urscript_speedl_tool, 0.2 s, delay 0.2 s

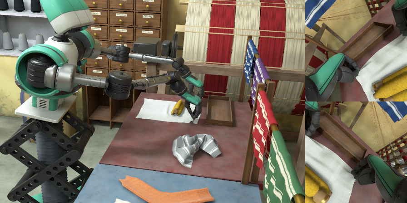R 219 679 1463, 4 100 0, 100 -4 -8, 0, tips 12 46 121, 23 49 125, 2 51 126, -12 51 122, -28 53 109. L 256 677 1665, 4 100 -1, -96 4 28, 0, tips 14 -50 120, 21 -56 125, 5 -54 123, -13 -52 122, -28 -54 109. Base. Camera 1513, 1 39 92, 100 -3 0

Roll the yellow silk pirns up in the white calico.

speedl(in_tool([0.000, 0.000, 0.000, 0.00, 0.00, 0.00]), a=5) # right
rq_move(178) # right
set_thumb([-0.001, -0.113, 0.008]) # right
set_index([0.004, 0.102, 0.007]) # right
set_middle([-0.004, 0.090, 0.006]) # right
set_ring([0.002, 0.082, 0.003]) # right
set_little([-0.006, 0.080, 0.003]) # right
speedl(in_tool([0.000, 0.000, 0.000, 0.00, 0.00, 0.00]), a=5) # left
rq_move(255) # left
set_thumb([0.000, 0.000, 0.000]) # left
set_index([0.000, 0.000, 0.000]) # left
set_middle([0.000, 0.000, 0.000]) # left
set_ring([0.000, 0.000, 0.000]) # left
set_little([0.000, 0.000, 0.000]) # left
set_base([0.000, 0.000, 0.00])
